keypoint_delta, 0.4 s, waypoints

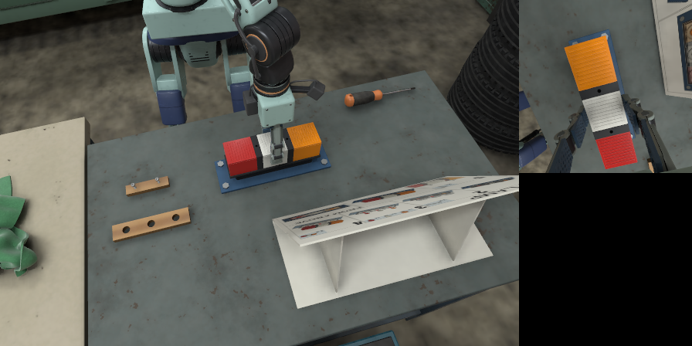R 5 629 440, 0 100 0, 25 0 -97, 60. Camera 720, -3 86 50, 100 4 0

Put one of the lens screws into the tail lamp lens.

R500501500497500512504500488
